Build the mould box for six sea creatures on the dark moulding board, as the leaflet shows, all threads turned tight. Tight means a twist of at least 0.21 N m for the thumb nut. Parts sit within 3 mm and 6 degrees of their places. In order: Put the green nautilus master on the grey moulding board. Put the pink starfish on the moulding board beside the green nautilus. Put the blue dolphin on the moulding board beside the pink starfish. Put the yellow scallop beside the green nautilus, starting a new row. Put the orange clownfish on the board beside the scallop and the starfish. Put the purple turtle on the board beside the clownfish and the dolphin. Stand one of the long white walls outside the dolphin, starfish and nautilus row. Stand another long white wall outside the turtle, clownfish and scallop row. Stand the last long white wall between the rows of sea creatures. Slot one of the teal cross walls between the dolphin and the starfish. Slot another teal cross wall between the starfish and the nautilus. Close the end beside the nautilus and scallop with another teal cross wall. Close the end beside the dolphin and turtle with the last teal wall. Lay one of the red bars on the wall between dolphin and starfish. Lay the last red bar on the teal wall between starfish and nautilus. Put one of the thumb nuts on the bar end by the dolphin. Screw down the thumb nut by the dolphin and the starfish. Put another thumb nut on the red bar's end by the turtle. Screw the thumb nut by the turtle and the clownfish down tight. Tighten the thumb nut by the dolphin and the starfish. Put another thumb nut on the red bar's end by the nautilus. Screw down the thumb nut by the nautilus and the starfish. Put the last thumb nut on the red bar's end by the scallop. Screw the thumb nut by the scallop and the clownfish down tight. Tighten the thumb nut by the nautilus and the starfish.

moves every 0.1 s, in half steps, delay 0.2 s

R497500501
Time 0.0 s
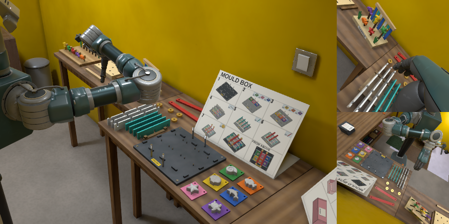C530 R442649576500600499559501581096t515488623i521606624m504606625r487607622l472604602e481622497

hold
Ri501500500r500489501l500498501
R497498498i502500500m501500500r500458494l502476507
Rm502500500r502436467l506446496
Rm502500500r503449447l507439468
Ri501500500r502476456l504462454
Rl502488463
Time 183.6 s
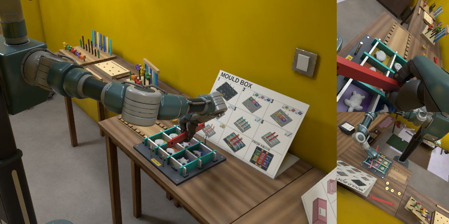C530 R520685514499600503440497580000t516540623i525546624m506543623r490543556l478541551e480613446

R545524439499510497500t502519492
R542524439499510497500i494490495
R542524439498510499500
R542522439498510499500t502520492
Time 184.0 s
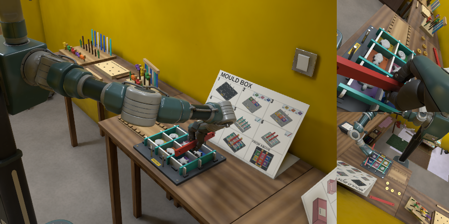C530 R529689503500600502445498584000t516540623i525546624m506543623r490543556l478541551e480613446

R542522439498510499500i494489495
R541522441499510497500
R541524441499508497500t501519492i494487494e519524540
R538524446499508497500i496487494
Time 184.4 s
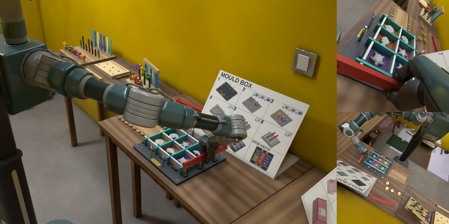C530 R538694491500600502451498587000t516540623i525547624m506543623r490543556l478541551e482616449

R536524455499508497500
R518524471
R505520486
Rt502520492i494488494
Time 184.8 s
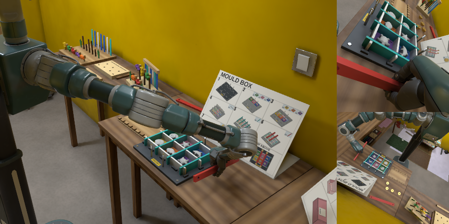C530 R547700479502600502456499590000t516540623i525546624m506542623r490543556l478541551e485621456

hold
R494496501498500499500
hold
hold
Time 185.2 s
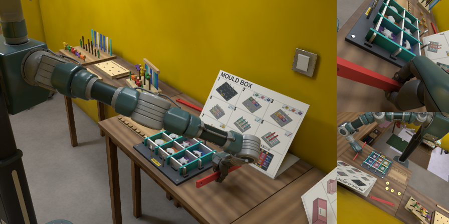C530 R548703478502600502457499590000t516539623i523546624m506542623r490543556l478541551e486624460

R493502503494500498500
R493508503489500495500
R492512502483500493500m499494496
R492510502484500491500
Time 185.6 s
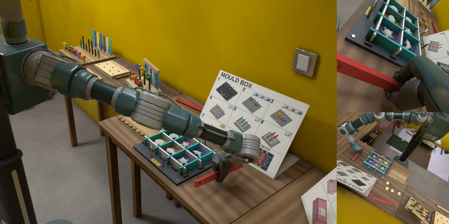C530 R548703478502600500457501590000t516540623i523547624m506542623r490543556l478541551e486624459

R493510503484500491500i495486493
R495508504486500493500
R496506502
R496504502i494486493
